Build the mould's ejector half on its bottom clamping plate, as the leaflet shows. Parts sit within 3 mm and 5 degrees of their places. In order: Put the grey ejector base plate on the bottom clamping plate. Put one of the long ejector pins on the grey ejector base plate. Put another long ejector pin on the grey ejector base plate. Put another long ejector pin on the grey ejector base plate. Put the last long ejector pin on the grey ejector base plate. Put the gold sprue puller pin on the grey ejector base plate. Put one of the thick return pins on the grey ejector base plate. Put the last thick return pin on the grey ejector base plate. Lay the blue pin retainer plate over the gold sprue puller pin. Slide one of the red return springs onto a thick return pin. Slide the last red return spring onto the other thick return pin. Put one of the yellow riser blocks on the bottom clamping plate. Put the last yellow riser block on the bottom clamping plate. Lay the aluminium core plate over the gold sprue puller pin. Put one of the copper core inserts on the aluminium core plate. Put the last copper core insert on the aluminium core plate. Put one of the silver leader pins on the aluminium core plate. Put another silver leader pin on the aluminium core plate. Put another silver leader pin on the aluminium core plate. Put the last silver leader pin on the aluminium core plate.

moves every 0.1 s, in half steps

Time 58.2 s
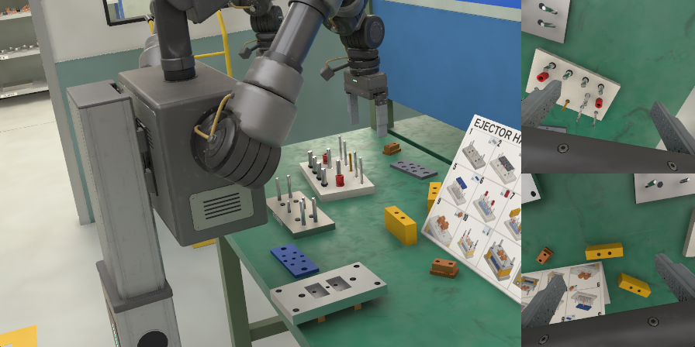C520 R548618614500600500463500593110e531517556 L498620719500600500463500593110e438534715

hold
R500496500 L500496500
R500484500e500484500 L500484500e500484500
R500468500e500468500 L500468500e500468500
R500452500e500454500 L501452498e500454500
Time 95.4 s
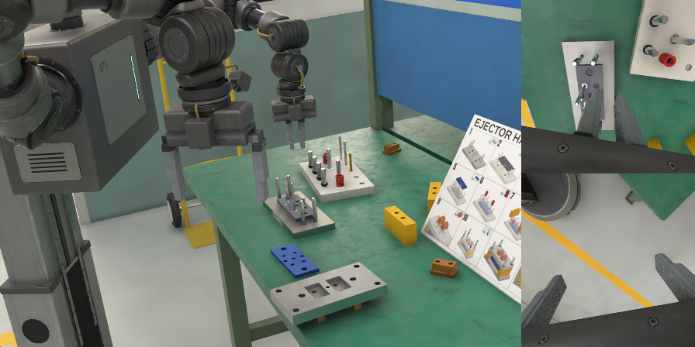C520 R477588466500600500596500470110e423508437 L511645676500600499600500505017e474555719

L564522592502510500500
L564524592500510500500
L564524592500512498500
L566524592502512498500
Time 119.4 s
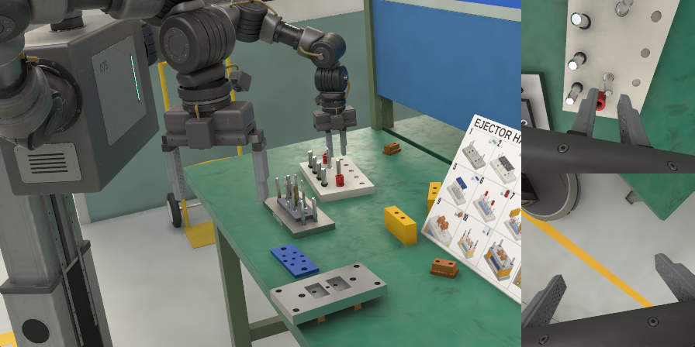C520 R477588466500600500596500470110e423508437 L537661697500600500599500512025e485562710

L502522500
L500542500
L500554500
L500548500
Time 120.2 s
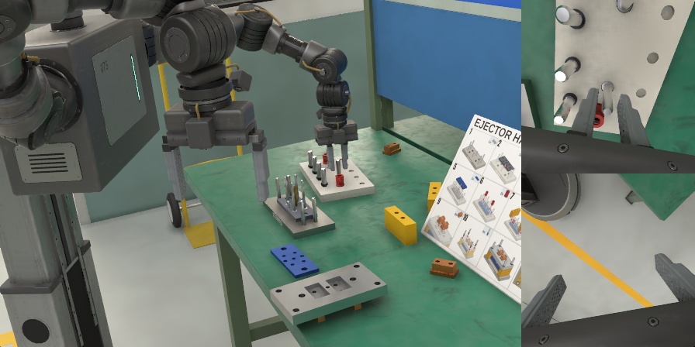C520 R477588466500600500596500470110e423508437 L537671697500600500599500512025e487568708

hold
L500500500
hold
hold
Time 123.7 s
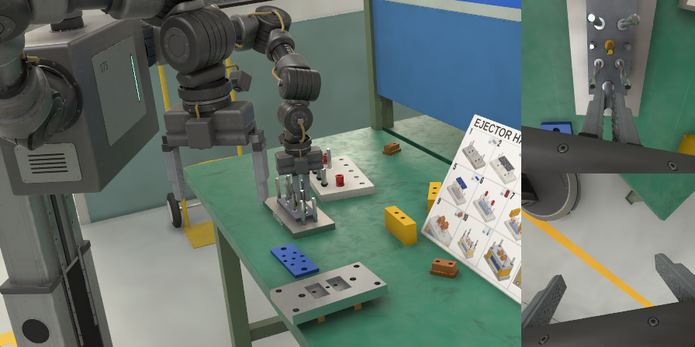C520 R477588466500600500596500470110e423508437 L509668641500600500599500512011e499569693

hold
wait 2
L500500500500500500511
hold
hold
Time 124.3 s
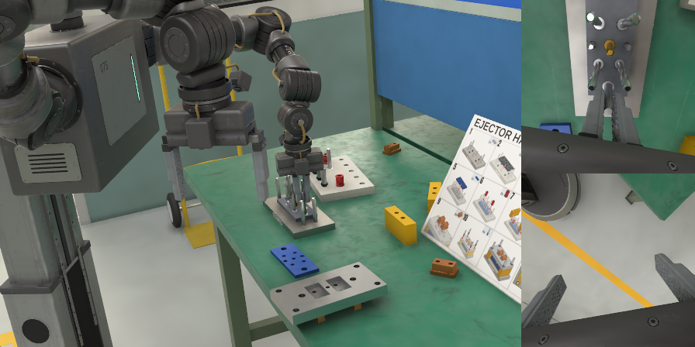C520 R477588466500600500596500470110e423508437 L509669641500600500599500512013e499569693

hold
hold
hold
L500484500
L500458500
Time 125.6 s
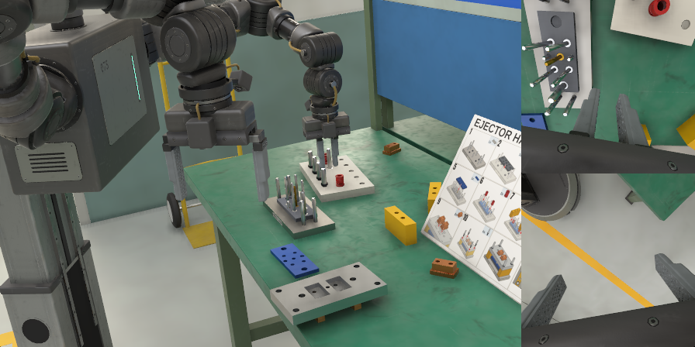C520 R477588466500600500596500470110e423508437 L530653657499600499599501512022e495558699

L582514581502500498503
L571514589
L557514599e495502507
L540514608e490498514
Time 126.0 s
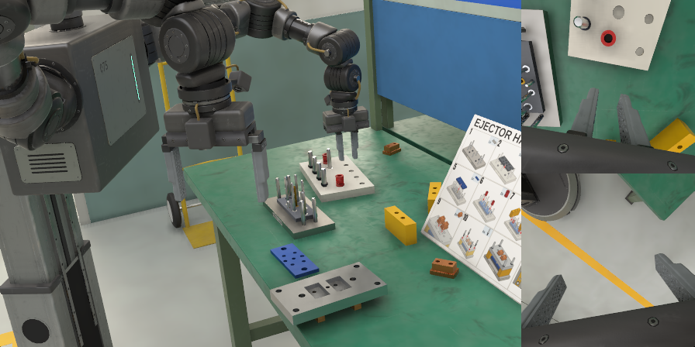C520 R477588466500600500596500470110e423508437 L543655674500600500599500512025e495559700

L523512616
L501514616
L483514615
L468514612500500500500
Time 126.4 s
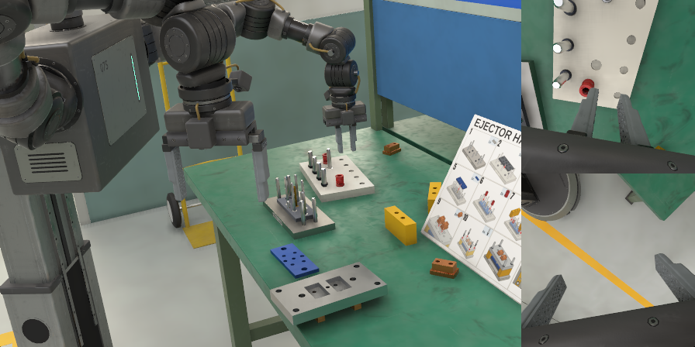C520 R477588466500600500596500470110e423508437 L544658694500600500599500512025e490560705

L461512611
L457514610
L459512599
L466510581
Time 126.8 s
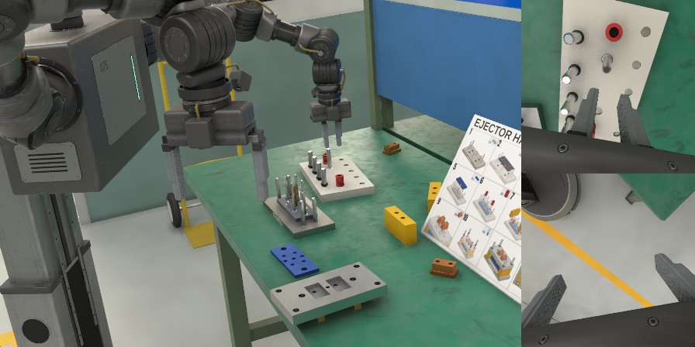C520 R477588466500600500596500470110e423508437 L535660717500600500599500512025e482562713

L478506555
L488502525
hold
hold
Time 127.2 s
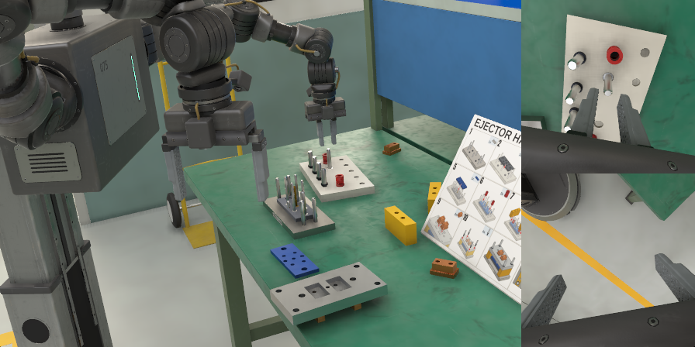C520 R477588466500600500596500470110e423508437 L533661722500600500599500512025e479562715

L500500500
L500504500
L500522500
L500542500
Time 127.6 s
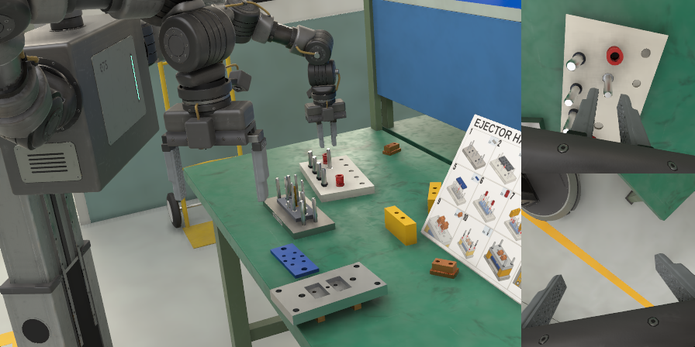C520 R477588466500600500596500470110e423508437 L533664722500600500599500512025e479563715

L500552500
L500546500
L500530500
hold
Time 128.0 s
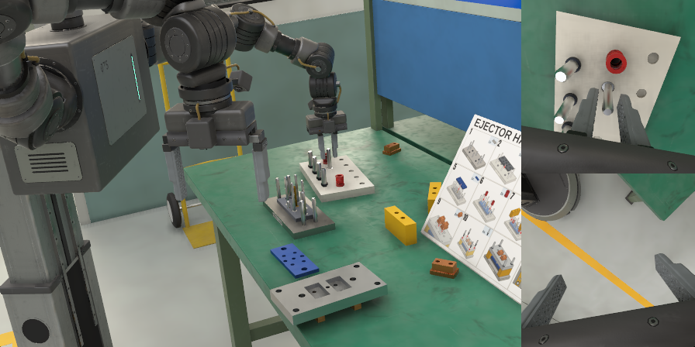C520 R477588466500600500596500470110e423508437 L533672722500600500599500512025e481568713

hold
L500498498500500500482
hold
hold
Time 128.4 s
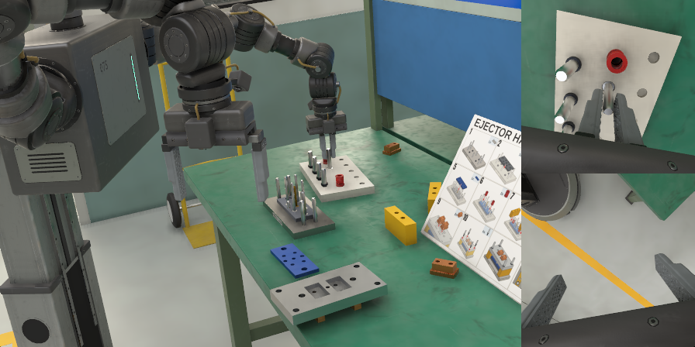C520 R477588466500600500596500470110e423508437 L533671722500600500599500512011e482568713

hold
hold
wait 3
L500470500e493476505
L497438494e483458515
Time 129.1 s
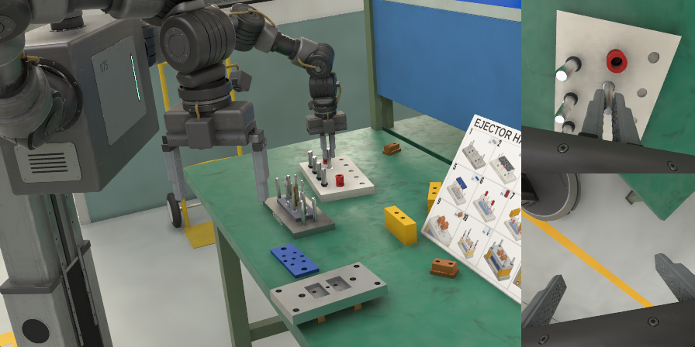C520 R477588466500600500596500470110e423508437 L533670722500600500599500512011e481567713

L483416473e467446530
L466418445
L451436420
L442458405
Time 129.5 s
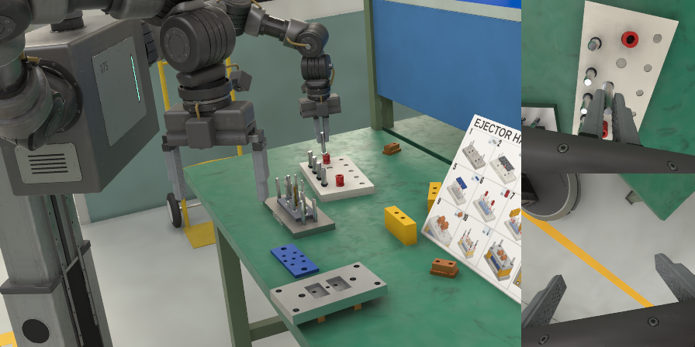C520 R477587466500600500596500470110e423508437 L527655713500600500599500512011e473558719

L436474398
L438480395
L437480392
L435482392e504492497
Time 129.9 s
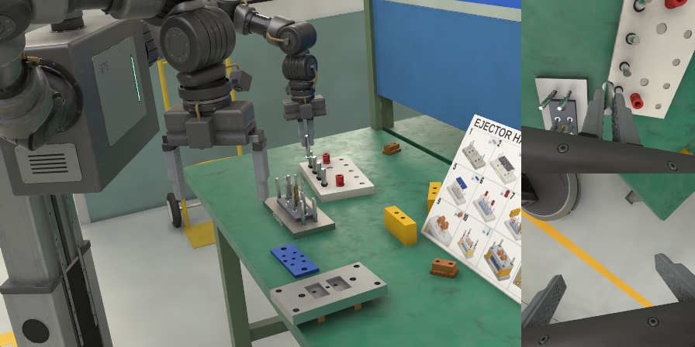C520 R477588466500600500596500470110e423508437 L515650693500600500599500512011e468558723

L433488392e517488491
L436502396
L449540412
L461578434
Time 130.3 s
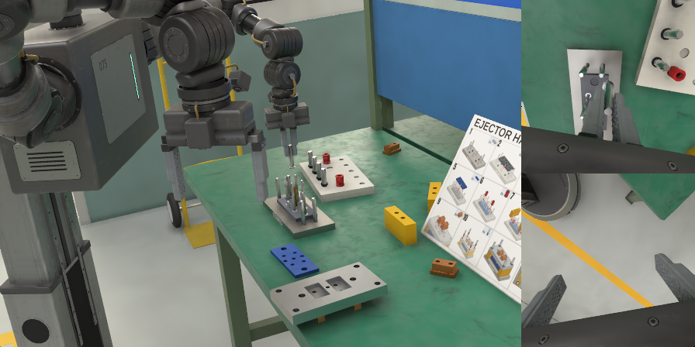C520 R477588466500600500596500470110e423508436 L504651674500600501599500512011e473557719

L474590460
L486576480
L494546491
L497516494500500498500
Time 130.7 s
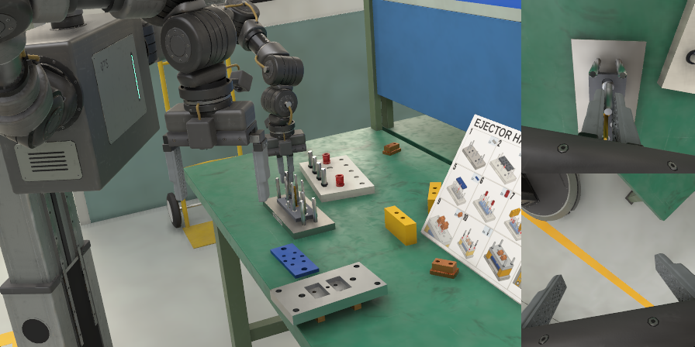C520 R477588466500600500596500470110e423508436 L500666668499600500599501512011e479564715

hold
hold
L500500500
L500504502
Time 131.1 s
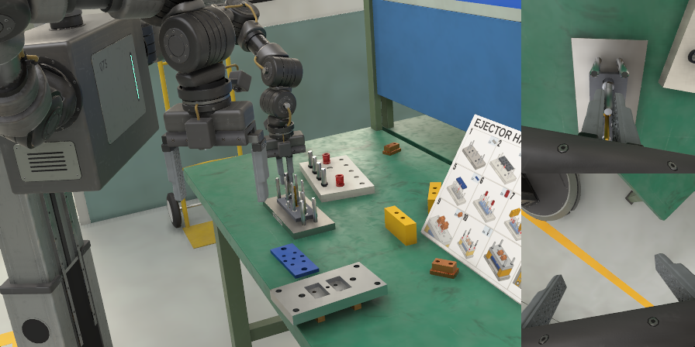C520 R477588466500600500596500470110e423508436 L500666668500600500599500512011e479564715

L500510502
L500514500
L500514498
L500510498
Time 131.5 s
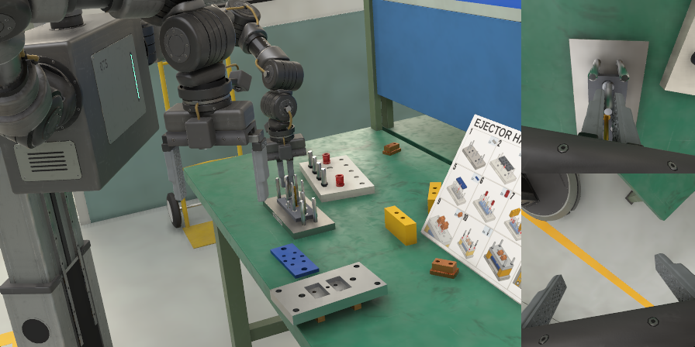C520 R477588466500600500596500470110e423508436 L500668668500600500599500512011e479566715

hold
hold
hold
L500500500500500500511
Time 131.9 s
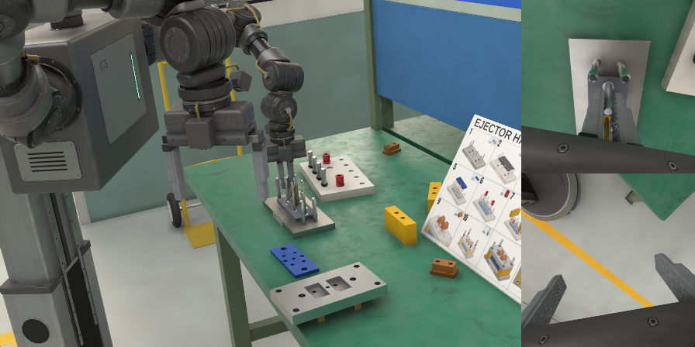C520 R477588466500600500596500470110e423508436 L500669668500600500599500512011e480566715

hold
hold
hold
L498494500
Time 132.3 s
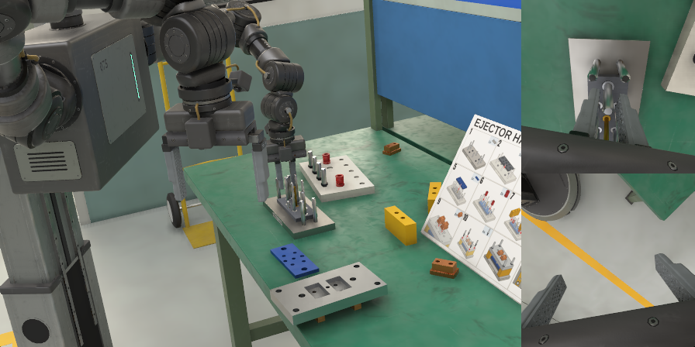C520 R477588466500600500596500470110e423508436 L500669668500600500599500512022e480566715

L498470500
L500440498e493466507
L500414490e495454507
Re500500502 L502410475500498500509e506454497
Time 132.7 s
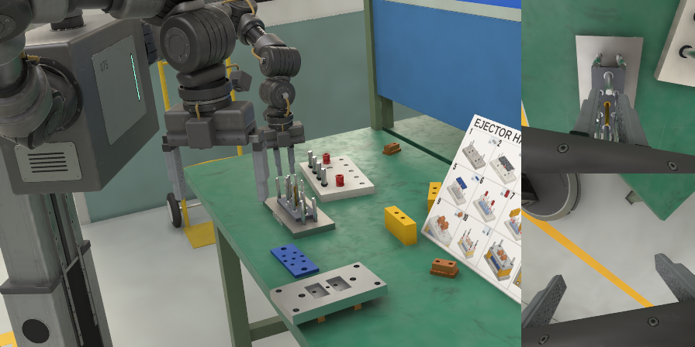C520 R477587466500600500596500470110e423508437 L500657667501600500599500512022e478561716

L503446440500494500500e542472464
L507492407500490502520
L510522386500488502500
L510530380500488502512
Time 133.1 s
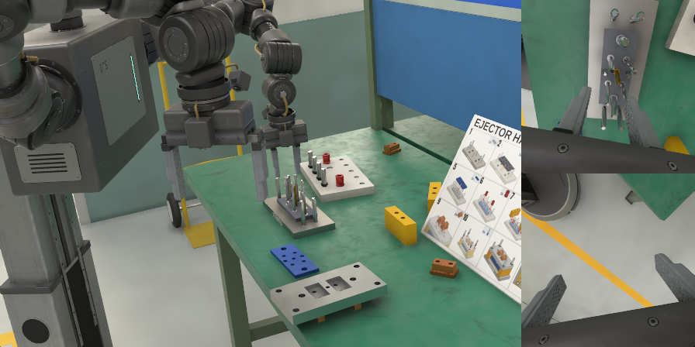C520 R477587466500600500596500470110e423508437 L501655649500600500598500519049e490558705

L507534381500488500500
L503536384500490500511e578524384
L497540387498490500500
L498544389498490500511
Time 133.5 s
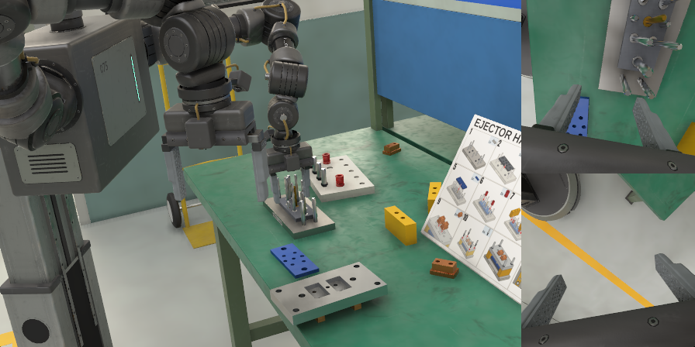C520 R477588466500600500596500470110e423508437 L502662626500600500597500526072e506563682

L496548391500488500500
L494550391500488498504
L492550392500490498500
L489550398498490500500e513548394
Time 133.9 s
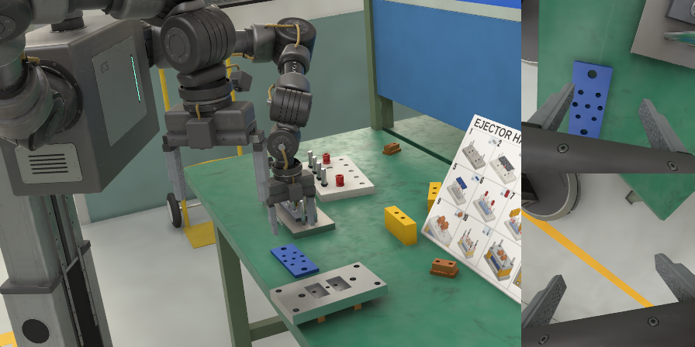C520 R477588466500600500596500470110e423508437 L501672605500600501594500533080e513573660

L489542417498492500500e506536411
L491530439500494500500
L494516467
hold
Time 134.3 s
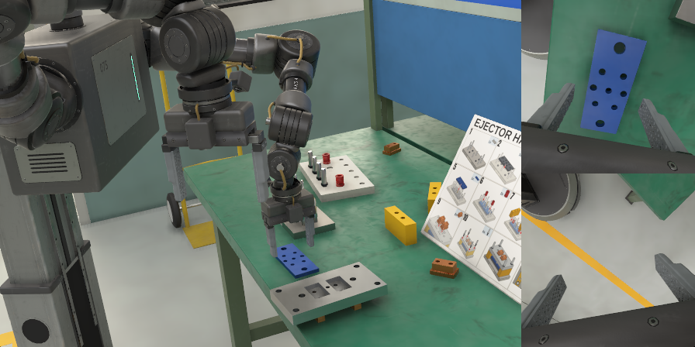C520 R477588466500600500596500470110e423508437 L499677594499600501593500537080e514579645

L500500500498500498500
hold
hold
hold
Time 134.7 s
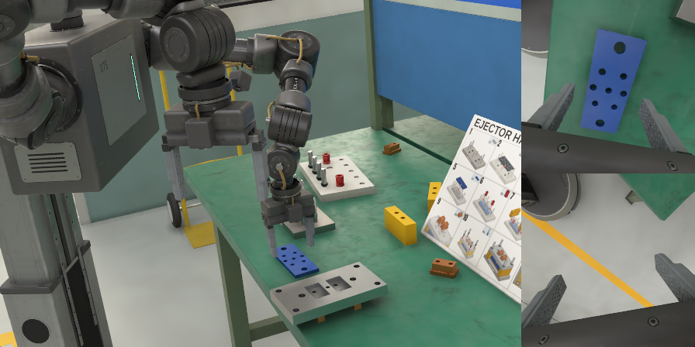C520 R477588466500600500596500470110e423508437 L499677594500600500593500537080e513579646

L500514502
L500530502
L500538502
L502532500
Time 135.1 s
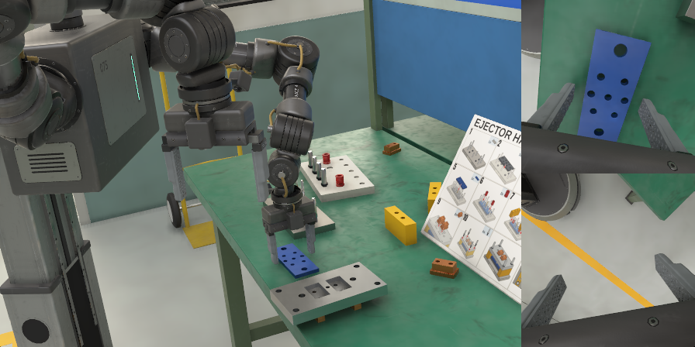C520 R477588466500600500596500470110e423508437 L499683594500600500593500536080e513582646

L500520500
L500508500
hold
L500500500500500500469
hold
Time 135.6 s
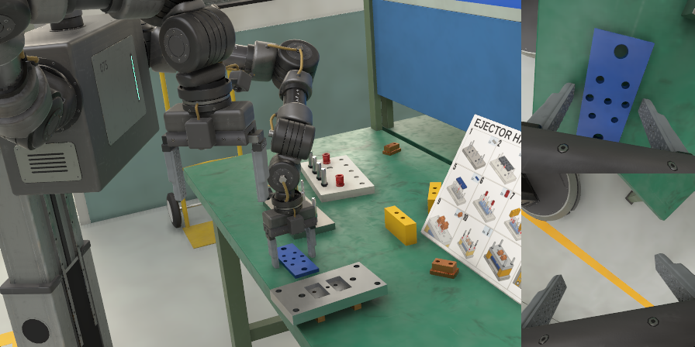C520 R477588466500600500596500470110e423508437 L499685594500600500593500536080e512584645

hold
hold
hold
hold
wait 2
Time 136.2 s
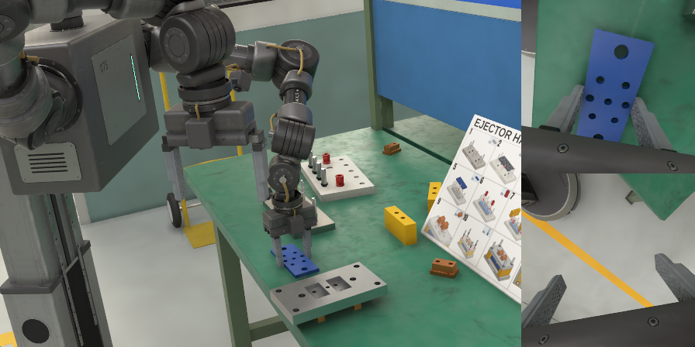C520 R477588466500600500596500470110e423508437 L499685594500600500593500536058e512584645

L504474511
L507448527
L515422548500502500500
L516414564e504426566
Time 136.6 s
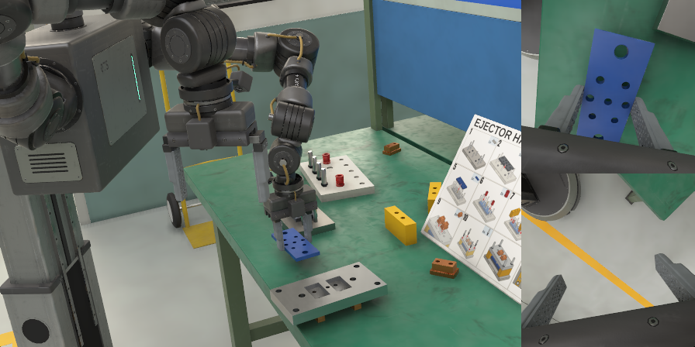C520 R477588466500600500596500470110e423508437 L501677599500600500593500536058e513578651

L520412576500502500500e497424582
L523418579500502500500e489428583
L526432587e479440595
L527444593500504500500e471448595
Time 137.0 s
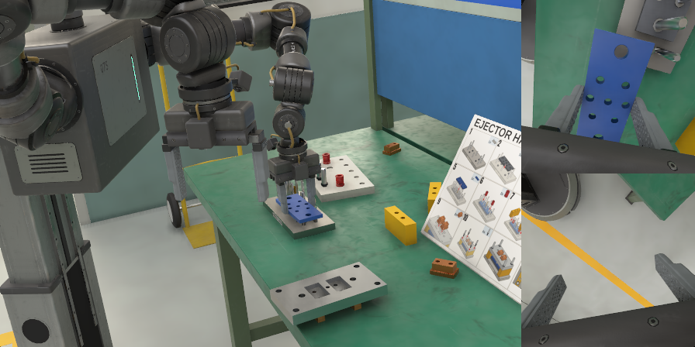C520 R477587466500600500596500470110e423508437 L506660617500600500594500535058e511565668

L529458600500504500500
L530470606500504500500
L530480608500504500500
L529486602
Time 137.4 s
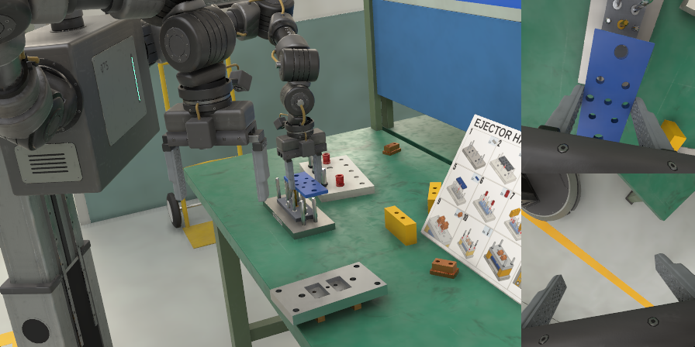C520 R477588466500600500596500470110e423508437 L512655637500600499595501531058e503559688

L524490585502502500500
L517494560
L508496531e486490521
hold
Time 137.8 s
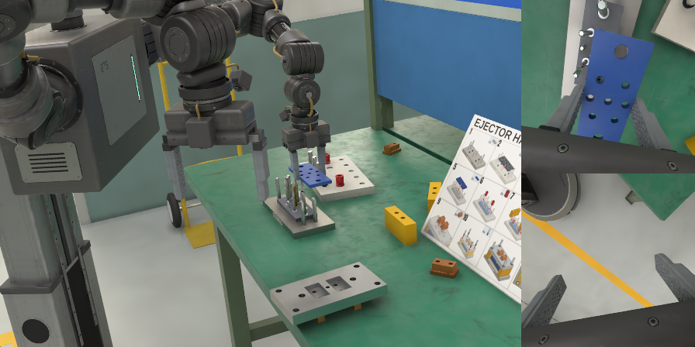C520 R477587466500600500596500470110e423508437 L515655648500600500595500531058e496558698

hold
hold
hold
L480484514
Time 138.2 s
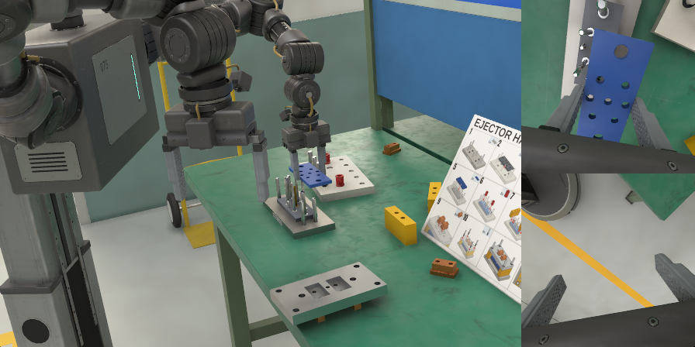C520 R477588466500600500596500470110e423508437 L515655648500600500595500531058e496558698

L462478527
L448488536
L447510534
L464526523500502500500
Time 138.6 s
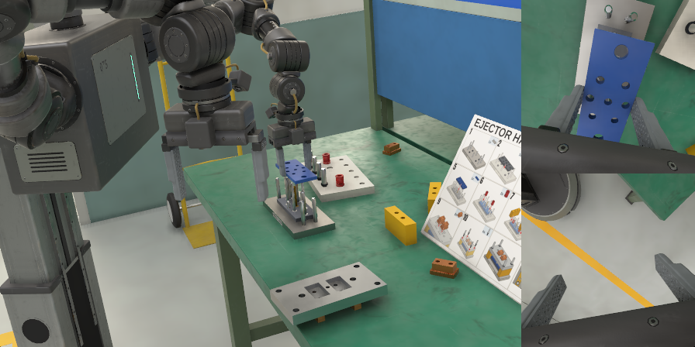C520 R477587466500600500596500470110e423508437 L505654654500600500595500531058e490558705

L485530509
L498530500
L502532498
L498542498
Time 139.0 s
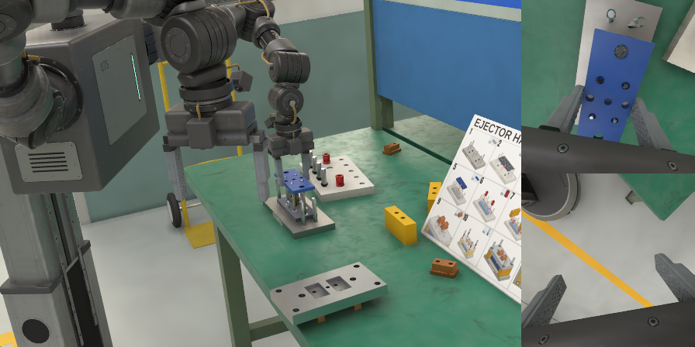C520 R477588466500600500596500470110e423508437 L505661655500600500595500530058e490562706

L500552500e508526490
L498560500
L500558500
L500546500
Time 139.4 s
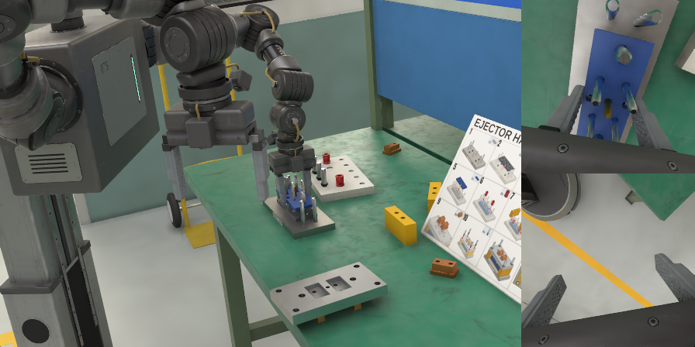C520 R477587466500600500596500470110e423508437 L504673655500600500595500530058e491568703

L498534500
L500516500
hold
hold
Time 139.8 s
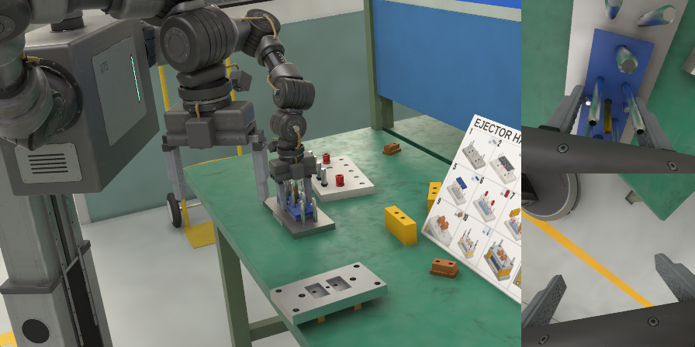C520 R477588466500600500596500470110e423508437 L505677655500600500595500530058e491572703

hold
hold
hold
hold
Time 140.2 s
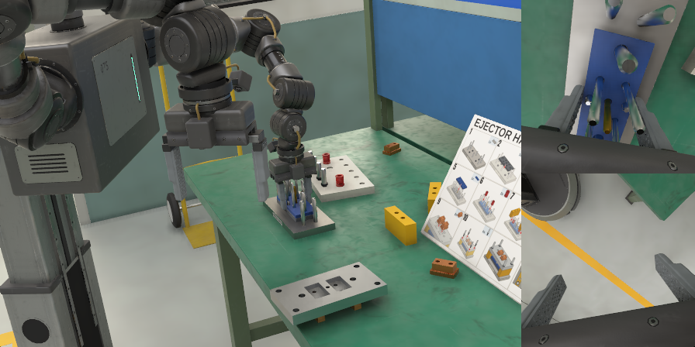C520 R477588466500600500596500470110e423508437 L505677655500600500595500530058e491572703

L498500500500500500512
hold
hold
L500500500
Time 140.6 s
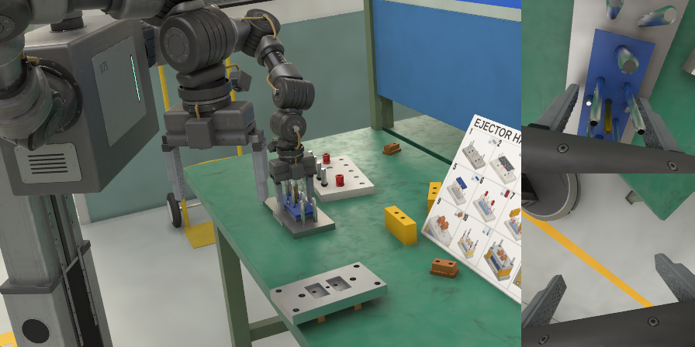C520 R477588466500600500596500470110e423508437 L504677655500600500595500530070e491572703

L500486500
L502460502
L505428505500498500500
L510402508500496500500e486438523
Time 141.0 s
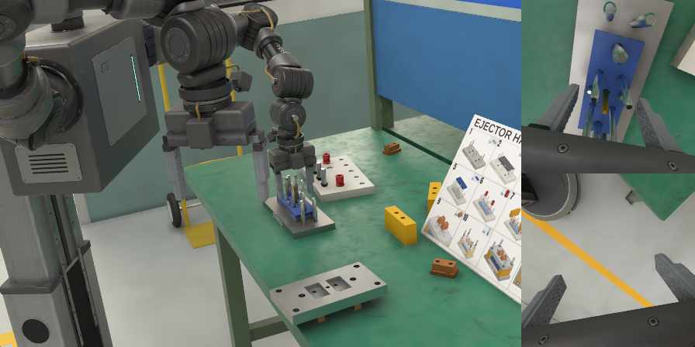C520 R477588466500600500596500470110e423508437 L505670655500600500595500531070e490568704

Re500498500 L517392517500494500496e480432524
L530398533500492500500e474434525
L546432549500486502488e473460527
L565482565500480502500e481488518
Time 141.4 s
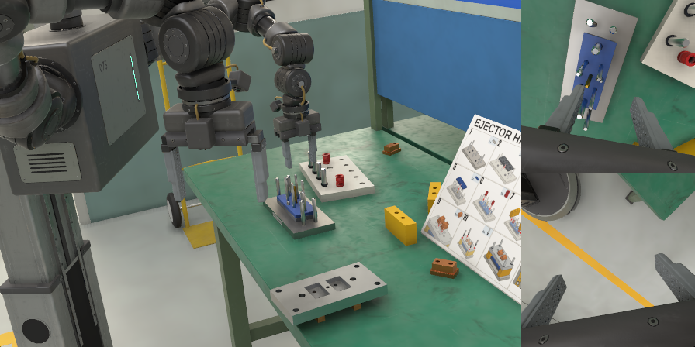C520 R477588466500600500596500470110e423508437 L512651662500600500593500538058e486556710

L573528574500476502492
L577552577502478500500
L577556577502478498493
L575556574502478498500
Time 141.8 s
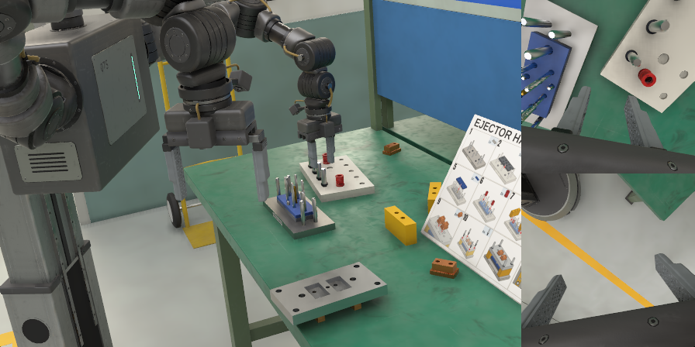C520 R477588466500600500596500470110e423508437 L527660677500600500586500552043e485560710

L565550567500480498496
L553540553500484498500
L537528536502490498500
L519514517
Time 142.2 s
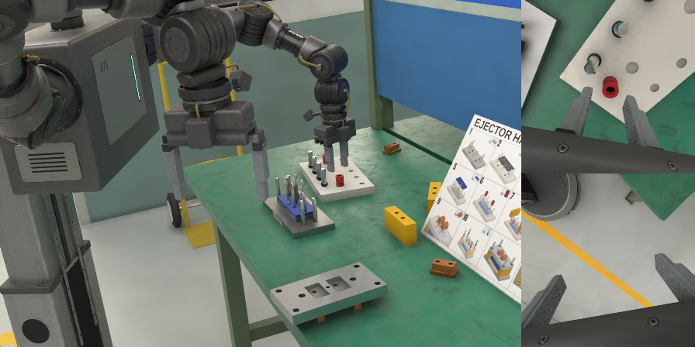C520 R477588466500600500596500470110e423508437 L536667687500600500580500560039e488564707

hold
L498500498500500500500
hold
hold
